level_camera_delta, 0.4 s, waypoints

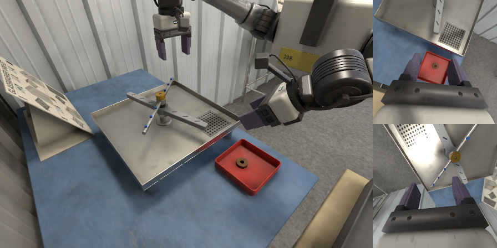R -44 197 580, 0 100 0, -87 0 -50, 70. L 150 274 356, -57 71 41, 59 0 81, 60. Camera 506, -2 64 76, 100 3 0

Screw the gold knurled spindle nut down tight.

done
